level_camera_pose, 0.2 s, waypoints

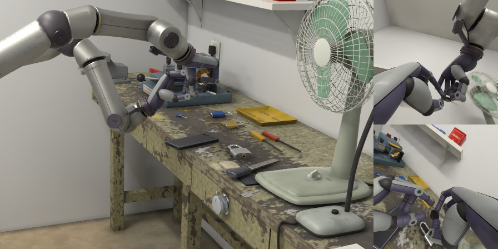R 70 424 1779, 21 97 15, 72 -25 64, 0, tips 18 34 113, 25 68 114, 5 32 79, -11 28 70. L 38 412 1806, 94 -5 -35, -11 89 -44, 6, tips 16 -31 136, 24 -71 138, 5 -36 98, -11 -31 88. Camera 608, 1 28 96, 100 -3 0
R517606695521597515572475564000t500500500i500500500m500500500r500500500 L509603702594495465489589456006t500500500i500500500m500500500r500500500

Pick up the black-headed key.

Rt500502499i500495497 L511604700593489465493589454006r500501500
